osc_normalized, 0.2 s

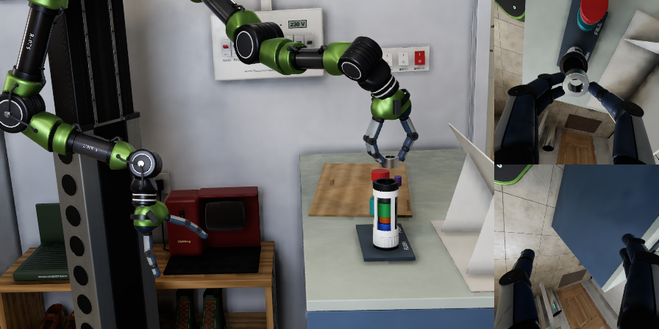R 296 -146 878, 47 28 -83, 42 76 50, 126, tips 0 -75 146, 12 74 147, -12 74 147. L 756 85 1117, -1 1 -100, 71 70 0, 33, tips 0 25 145, 12 -25 146, -12 -24 146. Base. Camera 1343 -1286 1500, -57 78 -26, 82 57 -5

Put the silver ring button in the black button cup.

[0.000, 0.000, 0.000, 0.000, 0.000, 0.000, -1.00, 0.000, 0.000, 0.000, 0.000, 0.000, 0.000, 0.000, 0.000, 0.000, 0.003, -0.011, -0.053, -0.009, 0.000, 0.001, 0.71, 0.000, 0.000, 0.000, 0.000, 0.000, 0.000, 0.000, 0.000, 0.000, 0.000, 0.000, 0.000]
